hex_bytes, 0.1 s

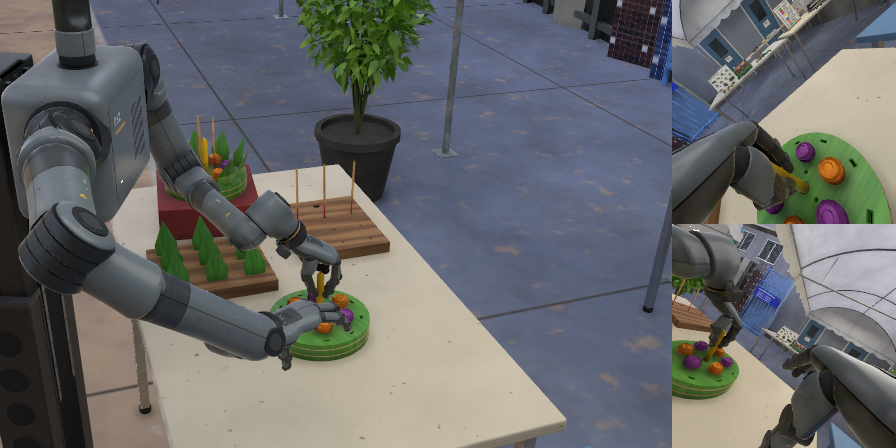R -20 866 1194, 31 87 39, 69 -49 54, 96, tips 17 -13 122, 29 106 123, 6 107 125, -18 107 121. L -4 933 1462, -1 100 2, -95 0 -31, 6, tips 17 -34 123, 24 -55 124, 6 -57 124, -14 -43 56. Base. Camera 1038, 1 47 88, 100 -3 0

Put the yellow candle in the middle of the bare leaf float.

8008008008008008000008008008008008008008008008008008008008007FF81E800800800FFF800800800800800800800800800800800800800800800
